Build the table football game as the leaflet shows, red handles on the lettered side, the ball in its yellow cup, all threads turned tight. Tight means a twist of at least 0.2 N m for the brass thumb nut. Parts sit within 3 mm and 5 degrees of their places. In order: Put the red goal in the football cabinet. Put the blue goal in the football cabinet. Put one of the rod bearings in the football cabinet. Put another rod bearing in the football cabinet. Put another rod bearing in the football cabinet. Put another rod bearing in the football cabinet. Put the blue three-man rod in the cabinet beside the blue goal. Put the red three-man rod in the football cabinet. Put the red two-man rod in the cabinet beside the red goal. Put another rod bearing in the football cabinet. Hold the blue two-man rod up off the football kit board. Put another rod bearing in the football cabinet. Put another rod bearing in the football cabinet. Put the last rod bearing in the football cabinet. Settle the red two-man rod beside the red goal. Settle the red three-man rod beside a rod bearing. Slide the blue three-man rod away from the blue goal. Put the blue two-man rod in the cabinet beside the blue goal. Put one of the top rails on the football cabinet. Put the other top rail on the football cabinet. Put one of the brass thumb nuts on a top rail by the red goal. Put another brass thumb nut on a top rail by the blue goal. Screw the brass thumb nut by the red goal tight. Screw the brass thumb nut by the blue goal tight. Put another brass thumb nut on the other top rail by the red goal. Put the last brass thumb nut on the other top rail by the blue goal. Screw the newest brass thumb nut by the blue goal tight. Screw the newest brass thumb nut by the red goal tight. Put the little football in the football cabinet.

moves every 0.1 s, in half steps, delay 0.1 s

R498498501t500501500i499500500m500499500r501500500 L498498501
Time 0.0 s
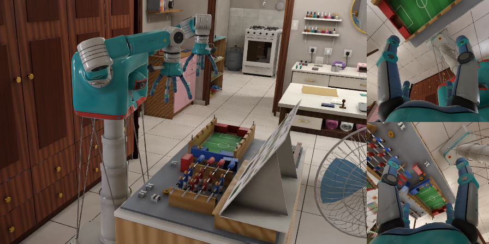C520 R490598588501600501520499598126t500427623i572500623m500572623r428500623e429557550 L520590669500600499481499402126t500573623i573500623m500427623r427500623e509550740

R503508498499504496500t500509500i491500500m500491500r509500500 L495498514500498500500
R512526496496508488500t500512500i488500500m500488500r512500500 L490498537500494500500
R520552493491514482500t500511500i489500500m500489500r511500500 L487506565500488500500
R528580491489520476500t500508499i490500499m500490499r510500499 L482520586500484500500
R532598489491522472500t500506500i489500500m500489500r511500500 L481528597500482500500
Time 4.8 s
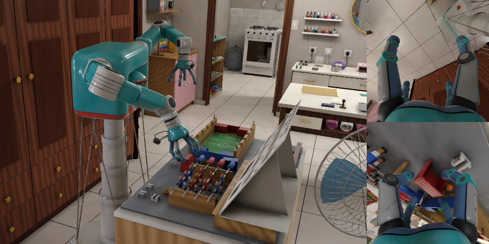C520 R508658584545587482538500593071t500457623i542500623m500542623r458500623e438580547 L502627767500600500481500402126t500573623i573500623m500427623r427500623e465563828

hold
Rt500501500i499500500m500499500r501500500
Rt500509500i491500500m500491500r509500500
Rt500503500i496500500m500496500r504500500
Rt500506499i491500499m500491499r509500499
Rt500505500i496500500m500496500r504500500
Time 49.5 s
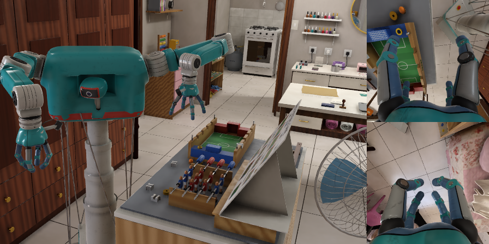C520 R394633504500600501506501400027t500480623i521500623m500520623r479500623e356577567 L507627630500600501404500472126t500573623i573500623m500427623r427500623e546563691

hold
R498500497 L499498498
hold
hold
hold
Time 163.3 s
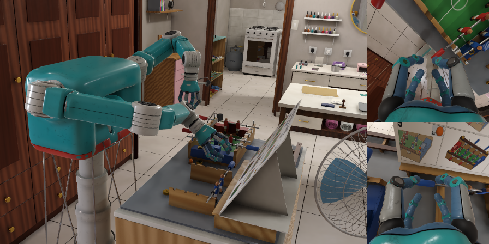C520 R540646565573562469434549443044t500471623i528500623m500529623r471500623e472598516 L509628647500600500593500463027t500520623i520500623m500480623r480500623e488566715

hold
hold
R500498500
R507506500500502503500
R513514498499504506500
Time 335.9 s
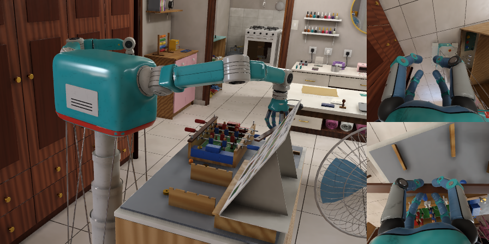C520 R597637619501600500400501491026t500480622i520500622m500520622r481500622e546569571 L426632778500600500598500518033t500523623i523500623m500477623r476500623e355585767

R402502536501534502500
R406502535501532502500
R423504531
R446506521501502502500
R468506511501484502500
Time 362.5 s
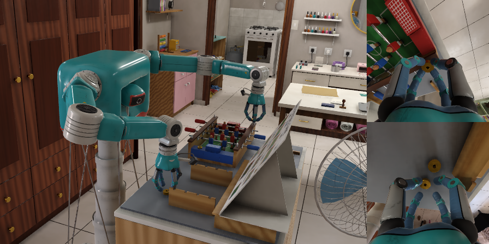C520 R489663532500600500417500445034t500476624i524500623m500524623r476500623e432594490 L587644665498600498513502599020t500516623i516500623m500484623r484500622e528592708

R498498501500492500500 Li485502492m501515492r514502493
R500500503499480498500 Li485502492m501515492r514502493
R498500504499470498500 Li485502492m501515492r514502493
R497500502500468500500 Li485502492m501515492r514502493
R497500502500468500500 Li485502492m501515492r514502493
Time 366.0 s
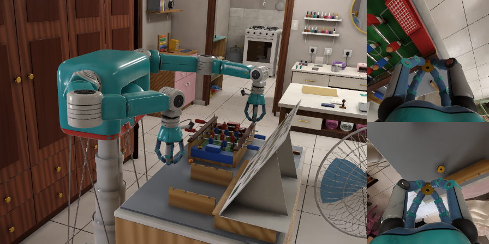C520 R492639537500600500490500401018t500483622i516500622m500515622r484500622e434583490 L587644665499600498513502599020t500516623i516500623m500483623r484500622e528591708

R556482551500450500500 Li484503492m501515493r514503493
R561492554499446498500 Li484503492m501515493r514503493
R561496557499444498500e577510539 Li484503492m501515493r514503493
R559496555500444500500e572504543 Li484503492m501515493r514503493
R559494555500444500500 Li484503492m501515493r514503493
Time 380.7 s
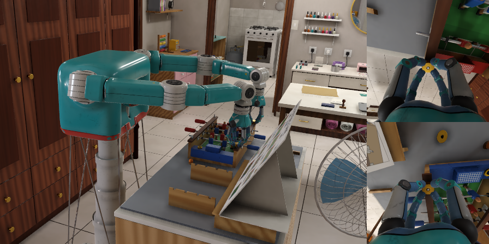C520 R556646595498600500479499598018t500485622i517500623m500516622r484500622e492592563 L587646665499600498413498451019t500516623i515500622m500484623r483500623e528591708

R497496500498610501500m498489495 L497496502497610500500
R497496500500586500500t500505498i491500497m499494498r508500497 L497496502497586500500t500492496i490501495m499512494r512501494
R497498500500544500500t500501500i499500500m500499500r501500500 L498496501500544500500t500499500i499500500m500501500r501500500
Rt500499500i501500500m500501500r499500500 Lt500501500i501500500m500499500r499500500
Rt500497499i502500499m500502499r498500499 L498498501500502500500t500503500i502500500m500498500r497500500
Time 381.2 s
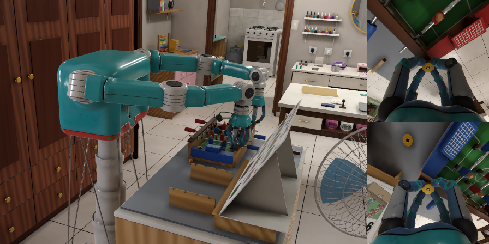C520 R556646595498600500556501583020t500484623i518500623m500517622r484500623e492592563 L587646665499600498404499529021t500517623i516500623m500483623r483500623e528591708

Rt500497499i503500499m500503499r497500499 Lt500503499i503500499m500497499r496500499
Lt500503500m500497500
Lt500502500i503500500m500497500r498500500
R498496501500476500500t500499501m500500501r498500501 L497496500500476500500t500502500
R498496501502432499500t500498501i501500500m500501501r498500501 L497496500502432499500i502500501
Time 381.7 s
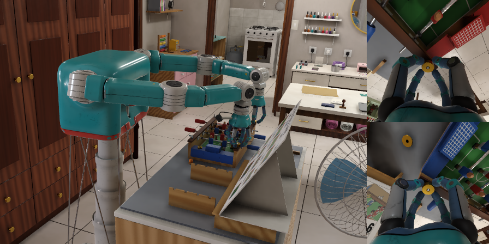C520 R556646595498600500556501583026t500480622i521500623m500520622r480500622e492592563 L587646665498600498404499530028t500521623i519500622m500479623r479500622e528591708

R498496501502402499500 L498496501503400500500r499500501
R499496498502392499500 L498496501501390502500i501500500
R498496501500390500500t500499500m500501501r499500500 L497496500501390502500i501500500
R498496501500390500500 L498498501501390502500
R497498502503388500500 L498498501501390502500
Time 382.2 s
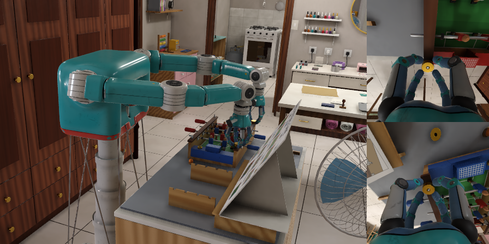C520 R556646594498600500477500597029t500478623i522500623m500521623r479500623e492592563 L587646665499600498414498449031t500522623i521500623m500478623r478500623e528591708

R497498500503390500500 L497496500503390500500
R497498500502390499500 L497496500503390500500
R498496501502390499500 L498496501503390500500
R498496501500390500500 L498498501501390502500
R498496501500390500500 L497498500501390502500
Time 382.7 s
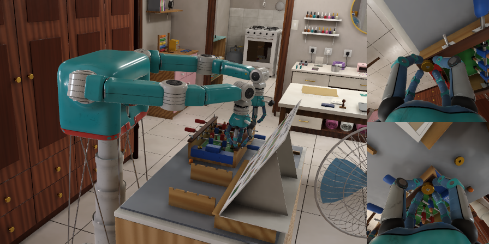C520 R556646595498600500405498531030t500478623i522500623m500522623r478500623e492591563 L587646665499600499499498400031t500522623i522500623m500478623r477500623e528591708

R497498500502390499500 L497496500503390500500e498506501
R497496500503390500500 L497496500503390500500
R497496500501390502500 L497498500501388502500
R498496501502388499500 L498498501501388502500
R498498501502388499500 L500496503503390500500
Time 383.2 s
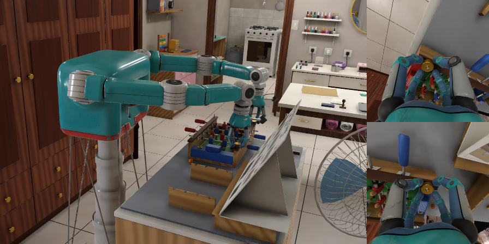C520 R556646595497600500424498435030t500478623i522500623m500522623r478500623e492591564 L586646665498600498585500447031t500522623i522500623m500478623r477500623e528592708

R499498498502390499500 L498496501503390500500
R498496501503390500500 L497496500503390500500
R498496501501390502500 L498498501501390502500
R498496501500390500500 L497498500501390502500
R497498500502390499500 L497498500501390502500
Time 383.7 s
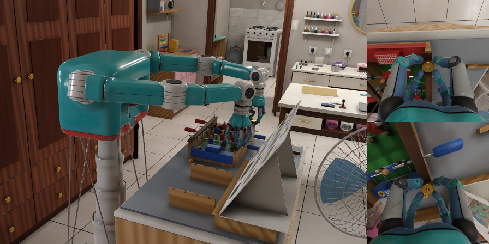C520 R556646595497600500516500401030t500478623i522500623m500522623r478500623e492591564 L587646665499600498589502545031t500522623i522500623m500478623r477500623e528592708

R497496500502414499500 L498496501503414500500
R497496500500458500500 L498496501500456500500
R498496501 L497496500500488500500
hold
R498498501500500500500t500504500i493500501m500495500r505500500 Lt500495500i496500500m500505500r506500500
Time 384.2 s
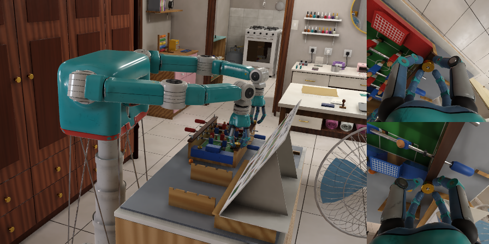C520 R556646595498600499569501428030t500478623i522500623m500522623r478500623e492590563 L586646665499600498548502588031t500522623i522500623m500478623r477500623e528592709

Ri491500501
Rt500504500i496500500m500494500r505500500 Lt500495500i495500500r506500500
Rt500505500i499500499m500494500r505500500 Lt500499500i495500500m500505500r506500500
Rr501500500 Li495500500m500501500r501500499
Rt500505498i488500496m500492496r509500496 Lt500498499i499500499m500501499r503500498
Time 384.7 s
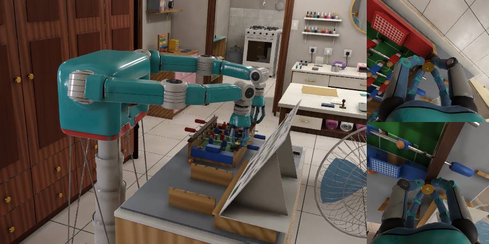C520 R556646595498600500569501428021t500482623i518500624m500517624r482500624e492590564 L587646665499600498548502588023t500518624i518500623m500482623r482500624e528592708

Rt500509495i480500491m500485491r515500492 L498498501t500491496i491500495m500509495r512500494
Rt500510494i480500490m500483490r517500491 Lt500486494i484500491m500518491r520500490
R497496500m500485491 Lt500488494m500517492r518500491
Ri482500491m500486492
R497496500500524500500t500511494i481500490m500485492r517500491 L497496500500524500500
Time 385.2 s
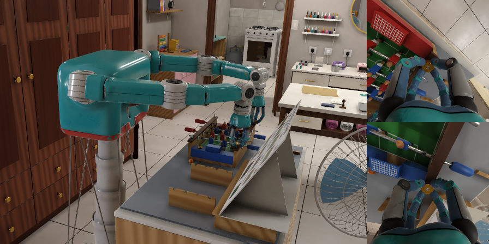C520 R557646595498600500569501428018t500483623i516500623m500515623r483500623e492590564 L587646665499600498548502588020t500517623i516500622m500484623r484500623e528592708

R497496500500568500500t500513493i479500488m500483490r519500489 L497496500499568498500
R497496500499598498500t500511495i482500491m500486493r516500492 L497496500499600498500
R497496500497608500500 L498496501497608500500
R498496501497610500500 L498496501497610500500
R498496501499610498500 L497496500498610497500
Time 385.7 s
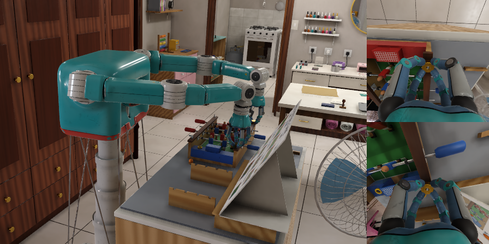C520 R556646594497600500503500400019t500483623i516500623m500515623r483500623e492590563 L587646665498600498594502533020t500517623i516500622m500484623r484500623e528592708

R498496501499612498500e499508498 L497496500498612497500
R498496501500612500500t500512494i481499490m500483491r518499490 L497496500499612498500
R498496501500610500500t500513492i478499488m500481489r521499488 L497496500499610498500
R498496501497610500500t500515492i476499486m500479487r523499487 L497496500497610500500
R498496501497610500500t500514492i476499486r522499487 L497496500497610500500t500488494i484500491m500516491r517500491
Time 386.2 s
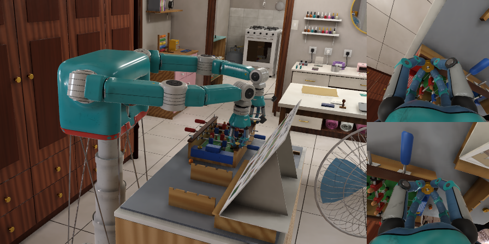C520 R556646595498600500416498445018t500484622i516500623m500515623r483500623e492591563 L587646665499600499577500436020t500517623i516500622m500484623r484500623e528591708

R500496500497610500500i477499486r522499487 L497496500497610500500t500486493i481500490m500519490r520500490
R500496500499610498500i477499486r522499487 L497496500499610498500t500485492i479500488m500521488r522500488
R500496500499610498500 L497496500499612498500t500484491r523500487
R500496500499610498500 L497496500497612500500
R500496500497610500500 L497496500497610500500r522500487
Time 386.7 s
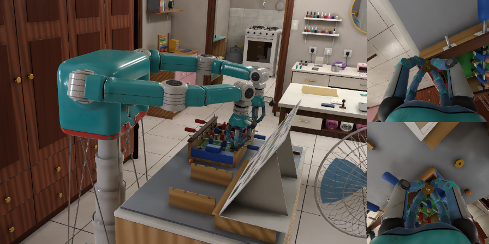C520 R556647595498600500410498543018t500484622i516500623m500515623r483500623e492592563 L587646665499600499485499401019t500516623i516500622m500484623r485500623e528591708

R499496498498612501500 L497496500496610498500
R499496498499612498500 L497496500496610498500
R499496498499612498500 L497496500499612498500
R499496498497610500500 L497496500499612498500t500487494i482500490m500519490r519500490
R499496498498610501500 L497496500499610498500t500485492i479500488m500521488r521500488
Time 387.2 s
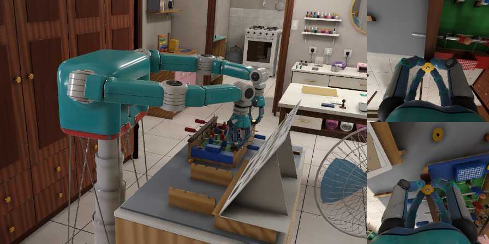C520 R556647595498600500490500599018t500484622i516500623m500515623r484500623e492592563 L587646665499600498408498461019t500516623i516500622m500484623r484500623e528591709

R499496498497610500500 L497496500497610500500r522500487
R498496497499586498500t500508497i488500495m500489495r512500495 L497496500499586498500t500492496i489500494m500512494r512500494
R498496497500544500500t500501500i499500500m500500501r501500500 L497496500500544500500t500500499i499500500m500500501r501500500
R498496497500514500500t500499500i501500500m500502500r499500500 Lt500501500i502500500m500498500r499500500
Rt500497499i502500499m500502499r497500499 L497496500500502500500t500503500i503500500m500497500r498500500
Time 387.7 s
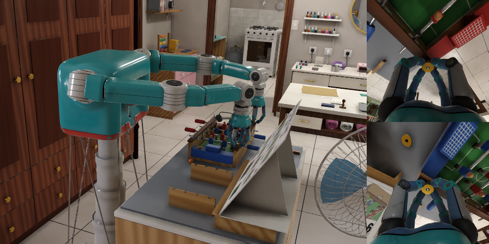C520 R556646595498600500557501582020t500483623i517500624m500517624r483500623e492592563 L587646665499600498405499530022t500518623i517500623m500483623r483500624e528591708

Rt500496499i503500499m500503499r497500499 Lt500503499i504500499m500497499r497500499
Rt500497500 Lt500503500i503500500
Rt500500501 Lm500498500r498500500
R498496501500476500500t500501500 L498496501500474500500r497500500
R498496501500432500500i502500500m500502500 L498498501501432502500
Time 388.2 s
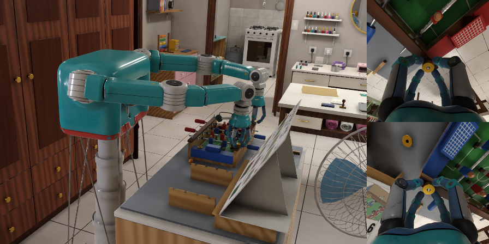C520 R556646594498600500555501583027t500479623i520500623m500520623r480500622e492592563 L587646665499600498404499529029t500521623i521500622m500479623r480500623e528591708

R497496502503400500500t500499500r499500501 L498498501501402502500i501500500m500499500
R498498501503392500500 L497496500501392502500
R498498501502390499500t500498501 L498496501503390500500t500501500m500499500
R497496502502390499500r499500500 L498496501503390500500
R497496500500390500500 L498496501501390502500
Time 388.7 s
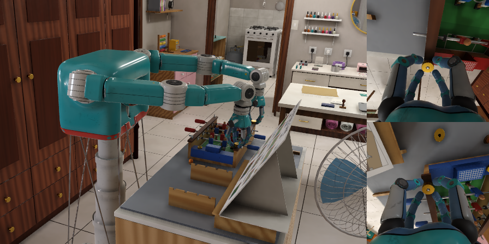C520 R556646595498600500467499595029t500479623i522500623m500522623r478500623e492591563 L587646665499600498419498441030t500522623i521500623m500478623r478500623e528591708

R497496500500390500500 L497496500501390502500e498508501
R498498501503390500500 L498498501503390500500
R498498501503390500500 L497498500503388500500
R498496501502390499500 L497496500501388502500
R498496501502388499500 L498496501501390502500
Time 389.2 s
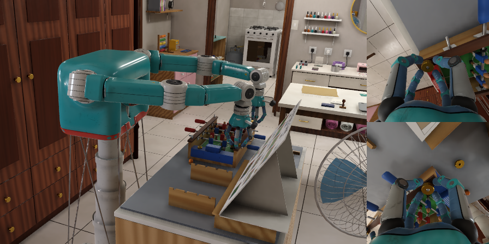C520 R556647595498600500402498522030t500478623i522500623m500522623r478500623e492591564 L587646665498600498509498400031t500522623i522500623m500478623r478500623e528592708

R497496500500390500500 L498498501503390500500
R498498501500390500500 L497498500503390500500
R498496501503390500500 L497496500503390500500
R498496501503390500500 L498496501501390502500
R499496498502390499500e500508497 L498496501501390502500
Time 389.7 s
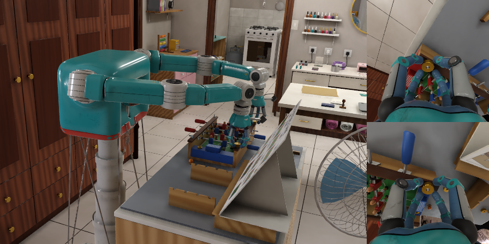C520 R556646595497600500431498428030t500478623i522500623m500522623r478500623e492591564 L587646665499600498589501455031t500522623i522500623m500478623r478500623e528592708

R499498498502390499500 L498498501501390502500
R497498500502390499500 L497498500503390500500
R497496500500390500500 L497496500503388500500
R497496500501390502500 L498496501503388500500
R497498502501390502500 L498496501501390502500
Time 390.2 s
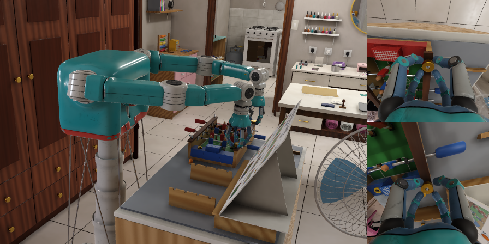C520 R556646594498600499525500403030t500478623i522500623m500522623r478500623e492591563 L586646665499600498585502553031t500522623i522500623m500478623r478500623e528592708

R498498501502414499500 L498496501501414502500
R498496501502456499500 L497496500500458500500
hold
L498498501
Rt500505500i495500500m500496500r505500500 L500498503500500500500t500495500i493500500m500504500r505500500
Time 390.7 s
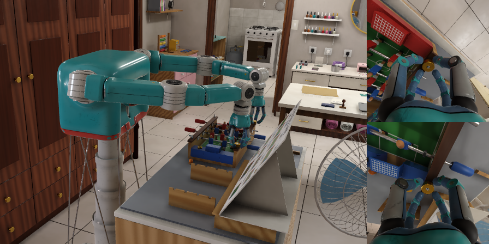C520 R556646595498600500569501427030t500478623i522500623m500522623r478500623e492591563 L586646665499600498549502587031t500522623i522500623m500478623r478500623e528592709

Li491500500
Rt500505500i495500500m500496500r505500500 L497496500t500495500i496500500m500504500r505500500
Rt500503500i494500500m500495500r505500500 Lt500495500i501500500m500505500r505500500
Rt500500499i496500500m500495500r501500500 Lt500499500i501500500r501500500
R499498498t500502499i498500499m500499500r502500499 Li498500499m500501499r502500499
Rt500508497i490500495m500492496r510500495 Lt500493497i489500496m500509496r511500495
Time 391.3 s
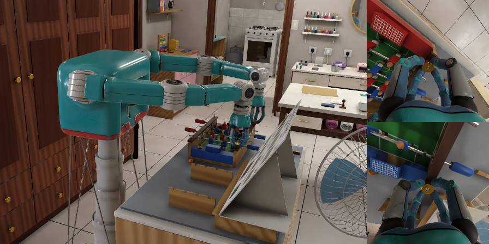C520 R556646595498600500568501427021t500482623i518500624m500517624r482500624e492591563 L587646665499600498549502587022t500518624i518500623m500482624r482500624e528592709

Rt500514494i482500490m500485491r518500491 Lt500487493i481500491m500517491r519500490
Lt500483490i477500487m500522487r524500486
Lt500489494i485500492m500515492r516500491
R497496500500524500500 L497496500500524500500r516500492
R497496500498568501500t500513493i482500490m500486492r517500491 L497496500499568498500
R497496500497600500500m500485492 L497496500499600498500
R497496500497610500500t500514493r518499491 L497496500499610498500
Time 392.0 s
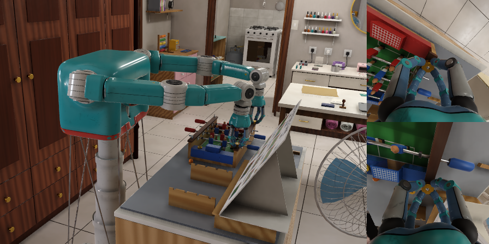C520 R556646595497600500550502414018t500483623i516500623m500515622r484500623e492591564 L587646665499600498567502574019t500516623i516500623m500484622r483500623e528592709

R497496500499610498500i481499490m500484491r518499490 L497496500499610498500
R497496500499610498500t500514493i480499489m500483491r519499490 L497496500497610500500
R497496500497610500500t500515492i480499489m500482490r520499489 L497496500497610500500
R497496500498610501500i479499488r520499489 L497496500499610498500
R498496501497610500500i479499488m500481490r521499488 L497496500498610497500t500488494i484500492m500515492r517500491
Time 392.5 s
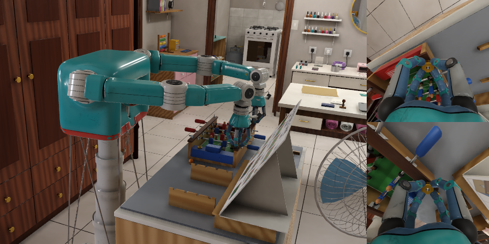C520 R556646595498600500453499412018t500484623i516500623m500516622r483500623e492591563 L587646665498600498598501481019t500516623i516500623m500484622r483500623e528592708

R499496498499610498500 L497496500498610497500t500489495i485500493m500514493r516500492
R497496500499610498500t500516492i478499488m500480489r522499488 L497496500497610500500
R497496500498610501500t500516491i478499487m500479488r522499487 L497496500497610500500t500488494i483500491m500516491r518500491
R499496498498612501500i478499487r522499487 L497496500499612498500t500486492i480500489m500519489r520501489
R497496500497612500500i478499487r522499487 L497496500499612498500t500485491i478500487m500521488r522501487
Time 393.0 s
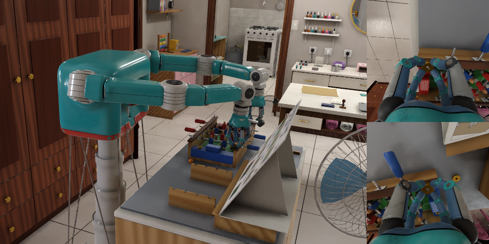C520 R556647595497600500400497504018t500484623i516500623m500516623r483500623e492591564 L587646665499600498526498403019t500516623i516500623m500484622r484500623e528591708

R497496500497610500500e498508501 L497496500499610498500t500486492i481501489m500518490r520501489
R497496500497610500500 L497496500497610500500t500488494i483501491m500516492r518501491
R497496500499610498500 L497496500497610500500t500490495i485501493m499514493r515501492
R497496500499610498500 L497496500499612498500i485501493
R499496498498610501500 L497496500499612498500r516501492
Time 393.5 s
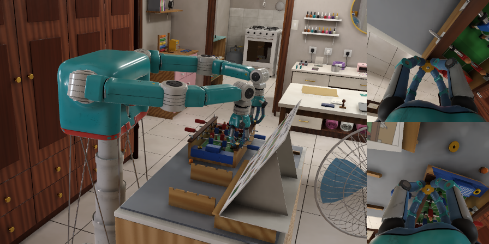C520 R556647595498600500443499582018t500485623i516500623m500516623r484500623e492592563 L587646665498600498439498421019t500516623i516500623m500484622r484500623e528591708

R500496500498610501500 L498496501497610500500r516501492
R497496500499610498500 L498496501497610500500
R497496500499612498500 L497496500499610498500
R499496498498588501500t500508497i488500495m500489495r512500495 L497496500499586498500t500494498i492500497m500508497r508500497
R499496498498544501500t500499500i499500500m500499500r501500500 L498496501499544498500t500501500i500500501m500501500r501500500
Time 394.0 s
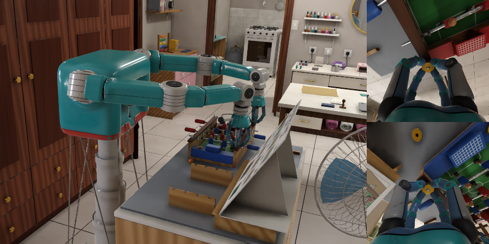C520 R556647595498600500541501591018t500485623i516500623m500516623r484500622e492592563 L587646665499600498401499512019t500516623i516500623m500484622r483500623e528591708

R499496498500512500500t500499500i501500500m500501500r499500500 Lt500501500i502500500m500499500r499500500
Rt500498500i502500500m500503500r497500500 L497498500500502500500t500502500i503500500m500497500r497500500
Rt500497499i503500499m500503499r497500499 Lt500503499i503500499m500496499r496500499
R498498501i503500499m500503499r497500499 Li503500499
Rm500502500r498500500 L498496501i503500500m500498500
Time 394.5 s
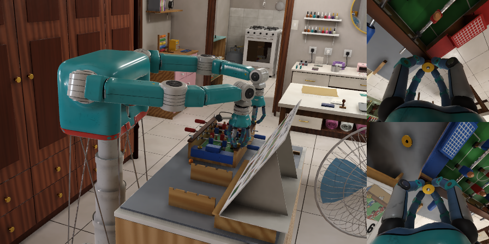C520 R556646594498600500557502582024t500482623i520500624m500519623r481500623e492592564 L587646665499600498405500531025t500519623i519500623m500481623r481500623e528591709

Rt500498500 Lt500502500
R498496501500476500500 L498496501500476500500m500499501
R497496500502432499500m500501500r499500500 L498496501501432502500
R497498500502402499500r499500500 L498498501501400502500
R497498500502392499500m500501500 L497498500501390502500
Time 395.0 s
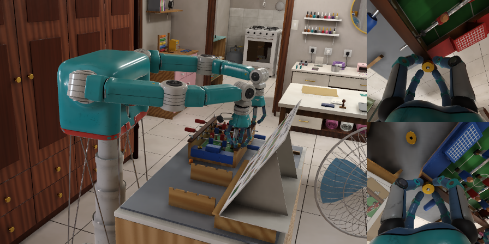C520 R556646595498600500537501593029t500479623i522500623m500521623r479500623e492592564 L587646665499600498400499509031t500522623i521500623m500478623r478500623e528591708

R497496502501390502500t500499500 L497496500503390500500
R498496501501390502500 L498496501503390500500
R498498501502390499500 L497496500501390502500
R497498500502390499500 L498498501501390502500
R497496500502390499500 L498498501501390502500
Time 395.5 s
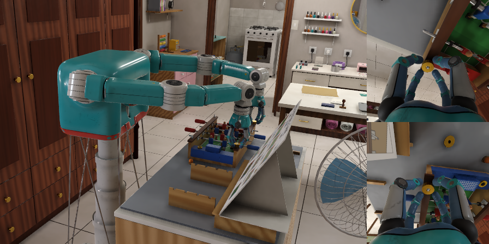C520 R556647595498600500441499581030t500478623i522500623m500522623r478500623e492592564 L587646665499600498440498420031t500522623i522500623m500478623r478500623e528591708

R498496501502390499500 L497496500503390500500
R498496501500390500500 L497496500503390500500
R498498501500390500500 L497496500503390500500
R498498501503388500500 L498498501501390502500e497510502
R497496500503390500500 L498496501501390502500
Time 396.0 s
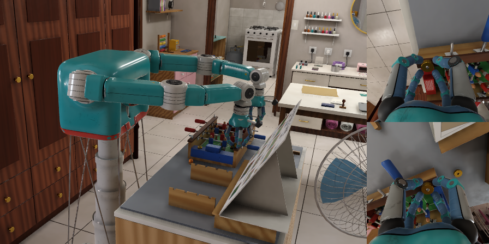C520 R556647595498600500400498492031t500478623i522500623m500522623r478500623e492591564 L586646665498600499537499407031t500522623i522500623m500478623r478500623e528591708

R497496500502390499500 L498498501503390500500
R498496501502390499500 L497496500503390500500
R498498501500390500500 L497496500501390502500
R498498501500390500500 L498496501501388502500
R498496501503390500500 L498496501503388500500
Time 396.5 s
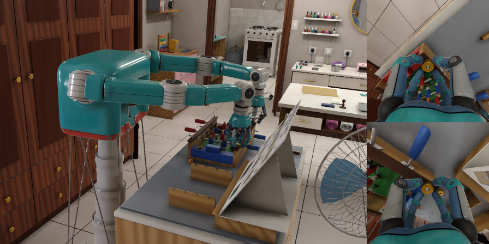C520 R556647595498600499464499407031t500478623i522500623m500522623r478500623e492591564 L586646665498600498600502493031t500522623i522500623m500478623r478500623e528592708

R497496500503390500500 L497496500503390500500
R497496500502390499500 L498496501503390500500
R498498501502388499500 L498498501501390502500
R498498501500414500500 L497498500501414502500
R497496500500458500500 L497498500500458500500
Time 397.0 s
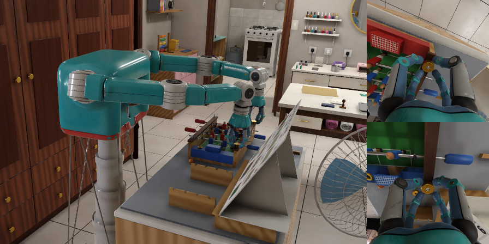C520 R556647595498600500553501415031t500478623i522500623m500522623r478500623e492591563 L587646665499600498565502576031t500522623i522500623m500478623r478500623e528592708

hold
L498496501
Rt500507500i495500500m500492500r504500500 L498496501500500500500t500493500i495500500m500505500r504500500
Rt500510500m500491500 Lt500491500
Rt500505500m500496500r504500500 Lt500496500i495500500m500505500r504500500
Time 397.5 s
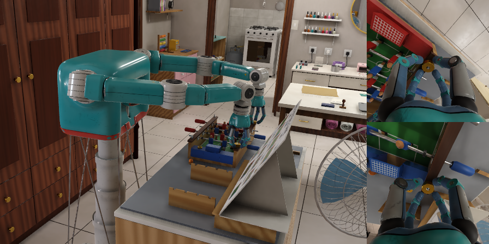C520 R556647595498600500568501426028t500479623i521500623m500521623r479500623e492590563 L586646665499600498550502587029t500521623i521500623m500479623r479500623e528592709

Rt500499500i495500500m500497500r504500500 Lt500501500i495500500m500505500r504500500
Ri500500499m500500499r504500501 Lt500498499i498500499m500502499r501500499
R500498500i500500499r505500500 Lt500491496i490500495m500510495r509500495
Rt500504499i494500498m500495498r504500498 Lt500485493i483500490m500517490r517500491
Rt500510496i486500494m500486494r512500493 Lt500487494i484500492m500515492r516500493
